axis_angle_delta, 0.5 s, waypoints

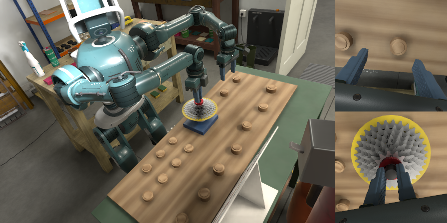R 397 120 159, 0 1 -100, -17 99 1, 18. L 399 373 129, 1 0 -100, -14 -99 0, 71. Base. Camera 868 -501 774, -56 51 -65, 76 62 -17

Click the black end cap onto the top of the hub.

right position: 0.0 0.0 0.1; gripper: 3.3
left position: 0.0 0.0 0.0
base: 0.0 0.0 0.0
